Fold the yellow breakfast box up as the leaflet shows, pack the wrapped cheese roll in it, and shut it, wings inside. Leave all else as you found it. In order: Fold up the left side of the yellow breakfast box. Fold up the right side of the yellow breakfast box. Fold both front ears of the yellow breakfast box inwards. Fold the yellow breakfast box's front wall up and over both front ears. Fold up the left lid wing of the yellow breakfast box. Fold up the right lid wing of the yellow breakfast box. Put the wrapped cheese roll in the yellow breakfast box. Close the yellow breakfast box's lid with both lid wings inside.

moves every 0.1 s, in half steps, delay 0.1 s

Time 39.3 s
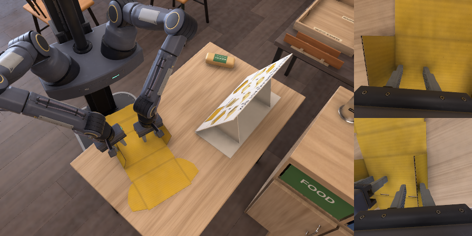C558 R443760380522597514417526450030e368658373 L470772396500600500415500448044e503664447

R515510512
R502502502
R483488490498500502500
R466478480495500506514
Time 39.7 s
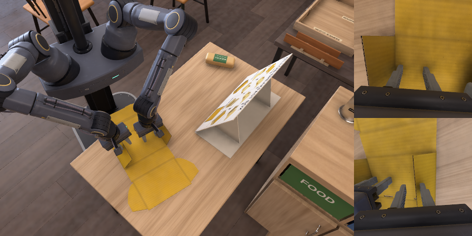C558 R445762381522597513418526450030e369658373 L470772396500600500415500448044e503664447

R464478478493500511500
R470480483490500517522 L500508504
R478470498493500513500 L499474508
R480458516495500506531 L500432518500500500513
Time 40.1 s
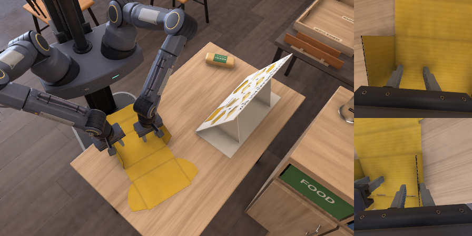C558 R438756377512599508416514448030e367651376 L470771396500600500415500448044e503663448

R461468542495500508500 L495412546
R441488560493500511521e490460523 L490424577500500500520e513434566
R435502562493500511500 L490452595
R440506556495500510500 L490476599
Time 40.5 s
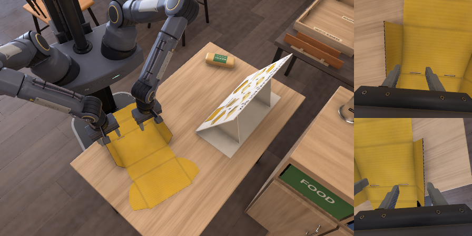C558 R429752386507600503415507448063e365642382 L469756408500600499415500448064e504648461

R451506547495500510500 L491488588
R466506533497500508500 L493492564
R482504518 L496496534
L497498510
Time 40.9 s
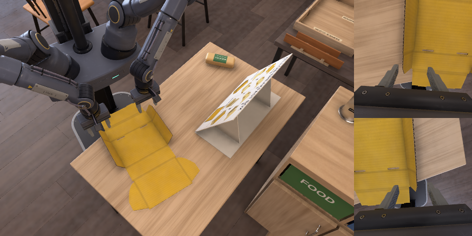C558 R419753395501600500415501448063e365638385 L467753425500600500415500448064e504642469

R498500502500500500500 L498500502
hold
hold
hold
R505528507498500500494 L503528506500500500493
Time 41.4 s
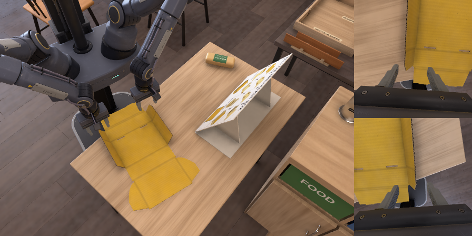C558 R419753395500600500415501448063e365638385 L467753425500600500415500448064e504642469

R509556511498500502477 L507558509500500500476
R509564509 L506566505
R506556505500500498460 L498556500498500502460
R507534507503500492460 L490532497495500506460
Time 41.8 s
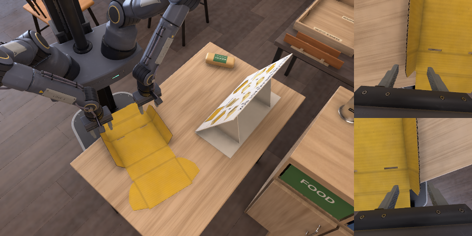C558 R421764397500600500415500448060e375646381 L468765426499600500415499448050e506649462

R509512509507500489460 L486512495493500509460
R505502507505500490462 L490502497493500509471
R504500502502504496500 L494500497498496504500
R508498505502528500500 L492498495502472500500
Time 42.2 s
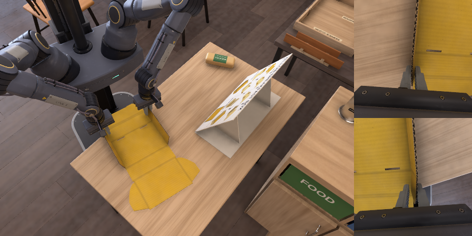C558 R422768398506600503415507448003e374647379 L466768425493600496415492448003e508651463

R515498508502554502500 L487498491504446502500
R521498506504572502500 L486498484504428502500e486500480
R526498505506586503500 L486496480506414503500
R524498500506594503500 L488496477506406503500
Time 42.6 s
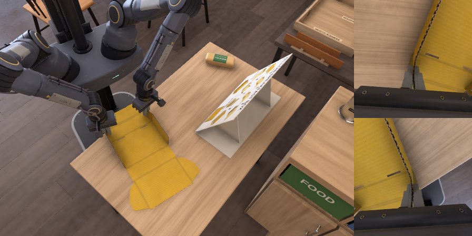C558 R427767399506600504400506498002e380646382 L463767421494600496453494412002e504650459

R525498495506596505500 L493498475506404503500
R521500488506596505500e527496513 L499500474506402503500
R520500484504596504500e523496512 L505500474506404503500
R514500479504596504500 L510500477508404503500
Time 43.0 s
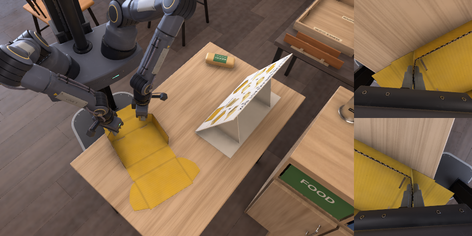C558 R433767398507600504419503558002e385644385 L462767415493600496515497401002e499648454

R510500477503596506500 L516500480508406501500
R505502474505596507500 L522500484508406501500
R501502470505596507500 L526500487508404501500
R495502471503590506500 L527502491508408501500e491494493
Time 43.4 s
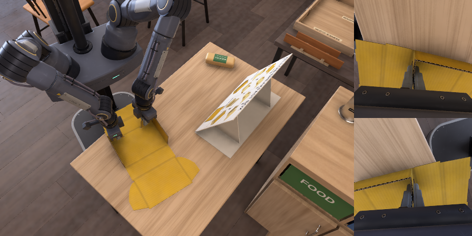C558 R437767392507600504488497599002e389643388 L465767409492600495582504443002e495646452

R491502473503586506500 L529502493508412501500
R490502477504576504500 L526502499506424501500
R490502481502560504500 L522500502506440501500
R491500491500534502500 L512500503504466498500
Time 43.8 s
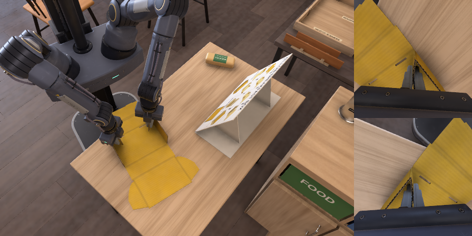C558 R436767387506600504539494592002e391642390 L470767408493600496600507493002e494645452

R496500500500506502500 L504500504502496498500
R499500510496464500500 L489498505498538498500
R504500521494426497500 L479498508496574496500
R499500528494406497500 L474498513496592496500
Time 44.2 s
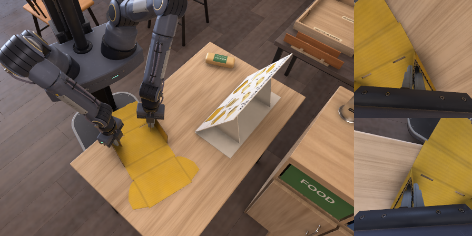C558 R436767388506600503531495595002e391642389 L469767408493600496598506483002e494645451

R495500530494400497500 L476498518494598495500
R489500527492406499500 L480500522494594495500
R484502522492418499500 L486500523497582494500e515512506
R487502513490450499500 L494502517495550491500
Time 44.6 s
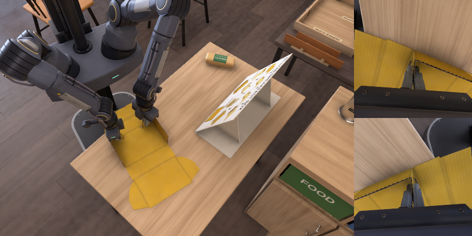C558 R436767395507600503456500590002e389643387 L463767411493600495559500419002e497647453

R489502505488482497500e512488515 L501502510491518489500
R492502499486496495500e523482529 L503502508489504489500
R492502499486498495500e530480537 L503502506489500491500
R492504499485498494500e541478547 L503502506489500491500
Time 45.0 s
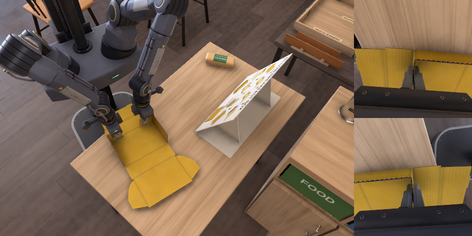C558 R435767396512599495449510585002e393639393 L462767412498599487552490415002e492643452

R492504499485498494500 L503502506489500489500e446472480
R492504497485500494500e554482562 L503502506489500489500
R490504499486500495500e548488559 L503502508489500489500e457486485
R484508502484500496500e505508494 L503504510487500489500e485500490
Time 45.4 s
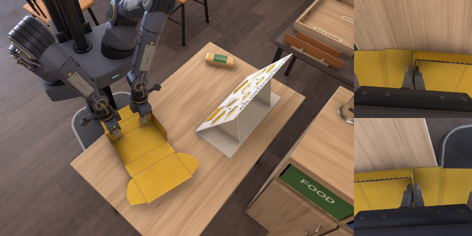C558 R435767396518598487450521584002e403634406 L462767413503598478551480417002e482638449

R486508503479500494500e463532430 L503506512484500484500e523522494
R488506501475502487500 L503506510480498482500
R488506501475502487500 L503506510478496484500
R488506501473502487500 L503506512476498483500
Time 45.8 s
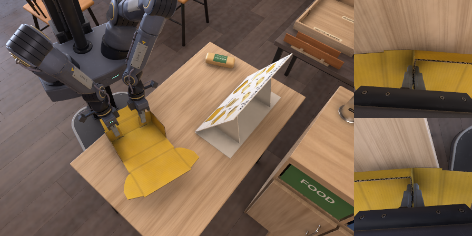C558 R434767397526592471451538579002e397642393 L461767414513592464548462421002e488645447

R488508503470502483500 L503506512472498479500
R488506503468502483500 L501506512470496479500
R490506503481504490500 L501504510483496488500
R492504499502504504500 L505504507504498500500e510504505
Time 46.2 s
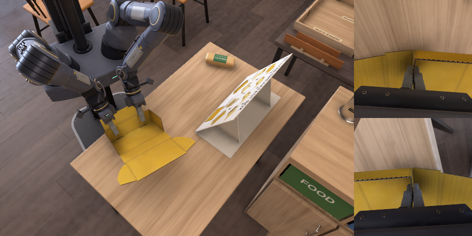C558 R434767398538580453458560568002e403653389 L461768415524580445542440432002e490657440

R493504493526502521500e441464486 L510502503531498513500e531462547
R493502489543502531500e424444494 L512502501548498523500e522436563
R493502489541502526500e456448516 L512502501542498524500e492440541
R493504491530500521500e490468521 L510504503530500517500e472456515
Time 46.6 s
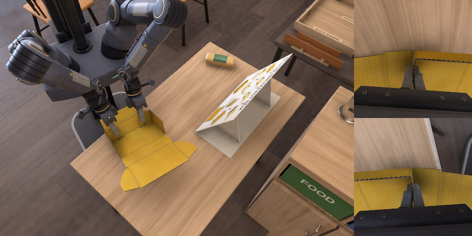C558 R434767397524594475450535580002e393642390 L461767414511594467548466419002e492645450

R493506493522498518500e499484514 L510504503527502513500e477476504
R493504493522498518500e488500495 L510504501527502511500e501496506
R493504491524496519500e469522465 L510504501529504511500e531518509
R493504491526494519528e459538449 L510504503531506513528e545534511
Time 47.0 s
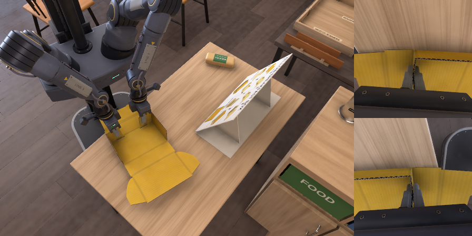C558 R435766396513599493445513583002e389641389 L462767413500599486548488413002e492643452

R492504495520494516500e470536459 L508502505523506512500e537532508
R492504497509496509500e488520481 L505502507512504505500
Re500504496
hold
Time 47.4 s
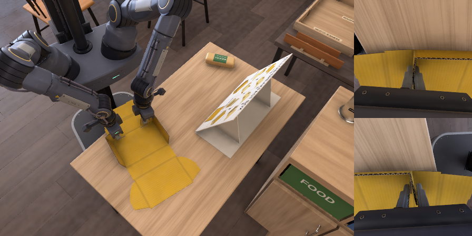C558 R434767395506600503443500582029e385646383 L463767413493600496547500411010e497647453

hold
R498498502500500500507 L500500502500500500510
R496470502500498500500 L502472502
R494428499500498500512 L504428502500502500522
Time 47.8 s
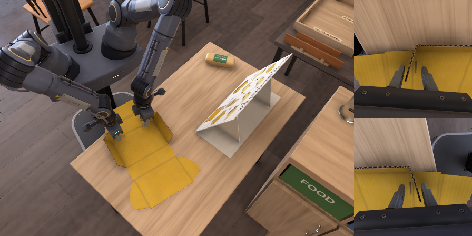C558 R434766395506600503442500582037e383644384 L463766413494600497546500411040e497646455

R480418514498476500500 L511414495500524502500
R464440534498442500512 L518436482502558504530
R451470549496414502500 L526466466501586506500
R442494558496396504515 L531486457503604506530
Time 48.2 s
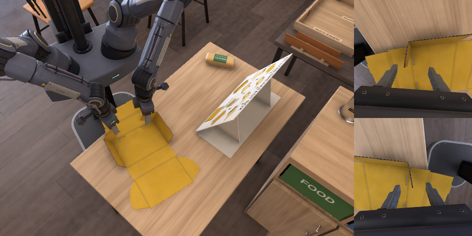C558 R429752400505600503421502561061e372636388 L466751410491600499518501402083e503645463

R437506566496390504500 L533496455503612508500
R435508568496386502500 L533500455503616508512
R441510560496400502500 L530502459501600506500e513562467
R448518553496416502500 L531504457499584506500
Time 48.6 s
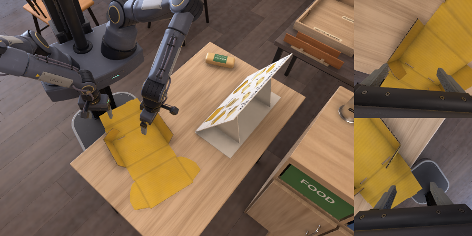C558 R415753414501600501402501482076e370635388 L474750400489599511439502421110e508659457

R466528541498446502500e528522487 L531510457500556504500
R477540530498472502500 L529516457500530502500
R488534515500490500500 L519514470500510500500
R495514508
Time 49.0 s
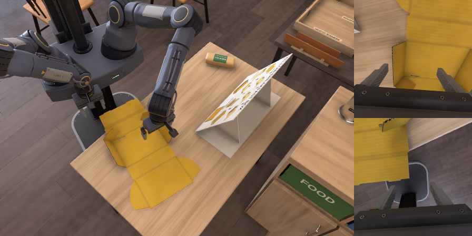C558 R408760422500600500415500448076e377640385 L480753390490598515415500448110e507667451

R498502504 L500498500
hold
hold
R500504502 L502522500
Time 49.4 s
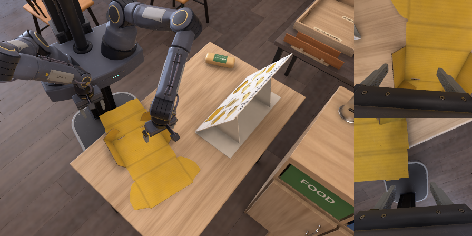C558 R408761422500600500415500448076e377641385 L481753390491598515415500448110e507667451

R502510504 L504558502
R502518504 L502576502498500500500
R500522502 L500570502
R498524502 L498552502500500498500
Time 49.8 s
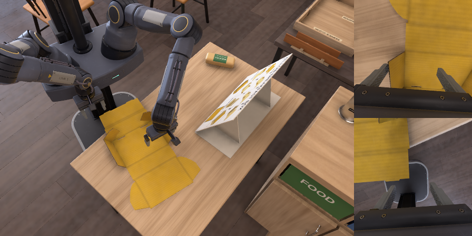C558 R408764422500600500415500448076e381644383 L481766390491599514415500448110e508674448

R498526502 L498536500500500498493
R498524502 L496520498500500498500
R500522500 L494508499500500498486
R500518498 L490508497
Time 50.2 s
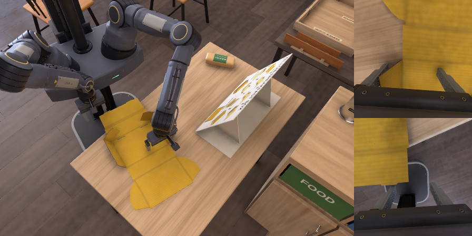C558 R408770423500600500415500448076e384650381 L481772390492599514415500448109e507677447

R500514498 L488508497502500498480
R500506498 L494510501
R502500498 L498510502502500496492
R505486494 L494514501
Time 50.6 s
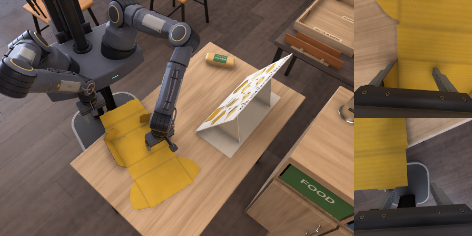C558 R409772422500600500415500448076e385652380 L479772388491599514415499448084e506677445

R507470489 L496516504505500494500
R512460481498500498500 L496518504e491516487
R517458472494500495500 L493520505e491516487
R524464462492502495500 L495522506505500492500e489512487
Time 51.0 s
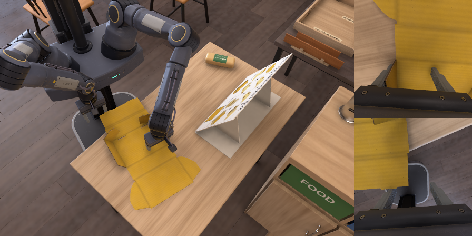C558 R410765419501600499415500447076e379643384 L478772388491599514415500448082e506678445

R529470455490502495500
R527492455488502495500 L495522508507500495500
R522518464489502493500
R515536471489502493500
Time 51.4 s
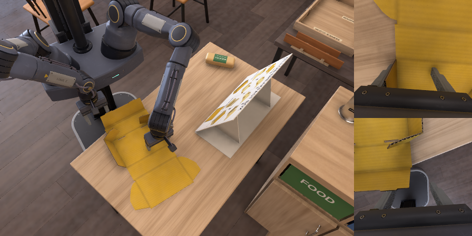C558 R415761411505600493415500447076e377641385 L478772388491599513415500448081e506678445

R510544477489502491500
R510524477492500483500
R509486473499498474500
R512466463508496467500
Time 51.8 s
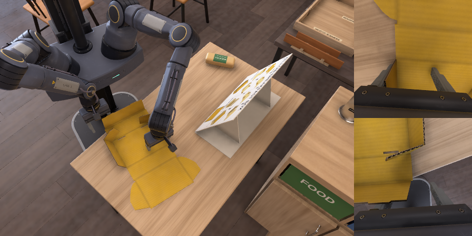C558 R418767407516598487416506446076e375645381 L478772388491599513415499448083e506678445

R517464454512494463500
R520470448515494469500 L497520510
R523476448516494478500
R527480455516496484500
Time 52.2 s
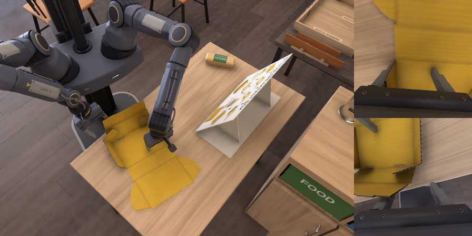C558 R421761397538593498423531445076e361640383 L478772387491599513415499447081e506678445

R517484472
R507490487500500496500
hold
hold
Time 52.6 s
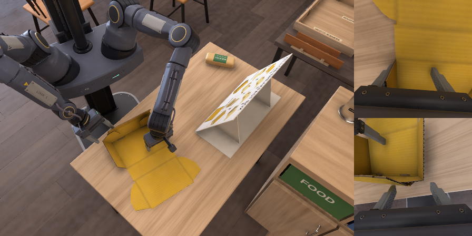C558 R424759392543590504426538445076e366635388 L478772387492599513415500448081e506678445

hold
R509496489502500496500
R520494482505500494500
R531496493
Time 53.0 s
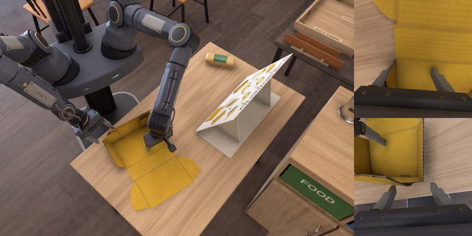C558 R426758390545589506427541445076e370634389 L478772387492599513415500448081e506678445

R540498506504500500500e551496515
R543500511505502507500e583488537
R547500511507502511500e603486555
R538502502508500515500
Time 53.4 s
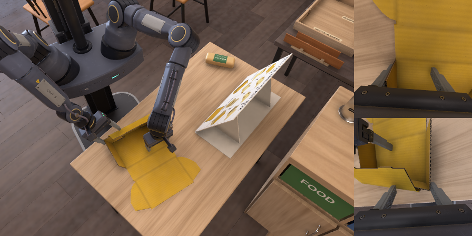C558 R435757391542590509425541448076e385631397 L478772387492599513415500448081e506678445

R523506490508500519500
R518510486506502523500
R516512484501502524500
R512514485498502524500
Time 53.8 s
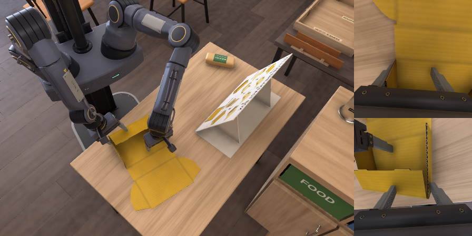C558 R439759389529595514420532450076e405633410 L478772387492599513415500448081e506678445

R503516486492506521500
R486514484487524527500
R465510488487548531500
R460506500491574525500
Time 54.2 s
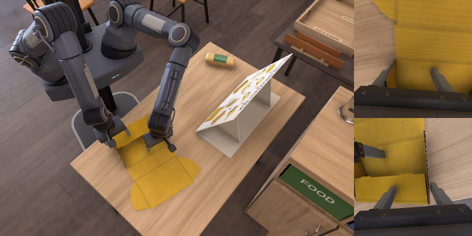C558 R438760386513599507410515459077e417636423 L478772387492599513415500448081e506678445

R462508514496596520500
R477506526498608516500
R491506533501614512477
R504506535501612508500
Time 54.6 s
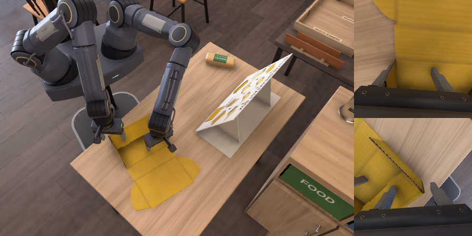C558 R433761390502600500405502531076e427642440 L478772387492599513415500448081e506678445

R515508534504606502460
R520508520513574487460
R519508508523540474469
R512510501518518480500
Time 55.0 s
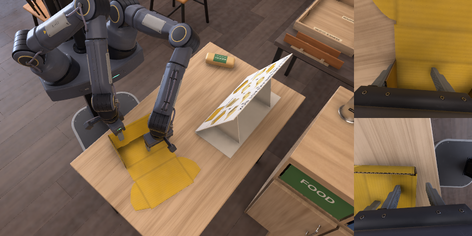C558 R437762394508600503444502583042e428644441 L478772387492599513415500448081e506678445

R504514502509506493500
R500524504
R495534506
R493536505
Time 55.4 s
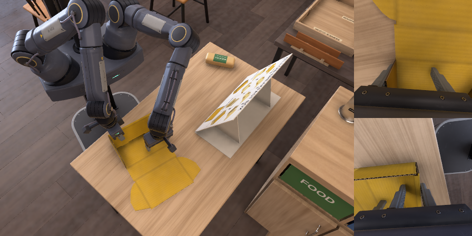C558 R439765394515599508448501586032e429646436 L478772387492599513415500448081e506678445

R495532506502500500468
R493524507
R493514511
R491508513
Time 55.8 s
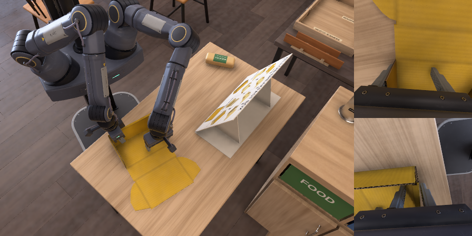C558 R439770394515599507449501586029e430648434 L478772387492599513415500448081e506678445

R486508521
R486508519
R488508515
hold
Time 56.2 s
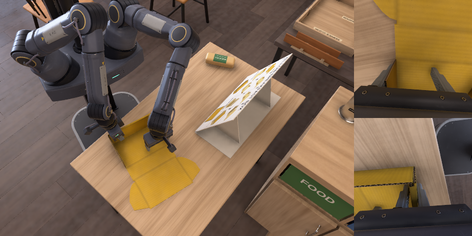C558 R438770396516599507448502586010e429647435 L478772387491599513415500448081e506678445

hold
hold
hold
R496508504500500500505 L501506508504500496507
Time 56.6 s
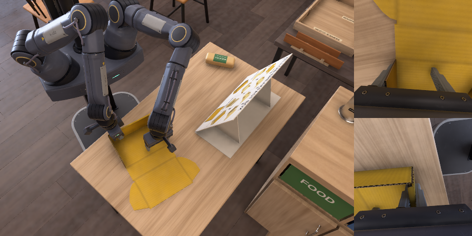C558 R437770396515599509448500586009e430647435 L478772387491599513415499448081e506678445

R496508502 L501488506504500500511
L503458506
L502428504500500498460
L493414511500498498460
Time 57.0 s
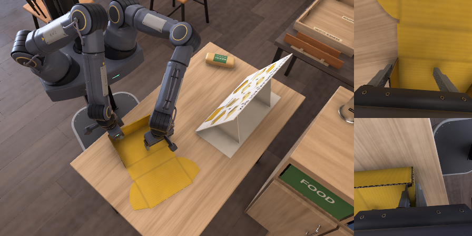C558 R437770396514599509448500586009e430647435 L478766388490599514415499448092e506673447

L483420524504496498460
L463440548506492501460e505454529
L442470570506490501460e507464529
L440494572504490500460
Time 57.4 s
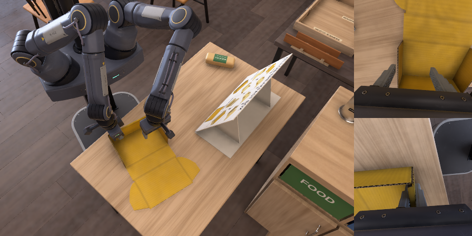C558 R437770396515599508448500586009e430647435 L473752396490598516417500444062e507662453

L443506564504494500460
L455512550502496500460
L466514535500498500464
L480518518
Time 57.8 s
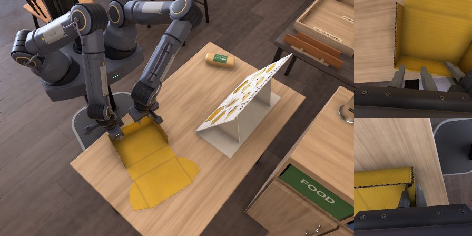C558 R437770396515599508448500586009e430647435 L462753409490598517420502441021e507658456

L491522505
L498522500
R496510502 L500520500
R496512502 L500522502
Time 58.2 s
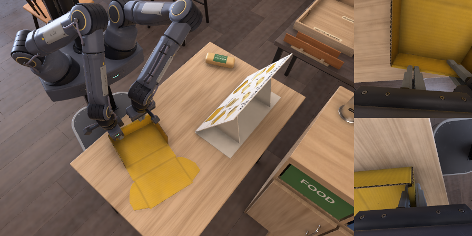C558 R437770396514599509448500585009e430647435 L461756410489598517420502441003e507660454

R498514502 L498524502
R498520502 L498530502
R496522502 L498532502
R498520502 L498526502
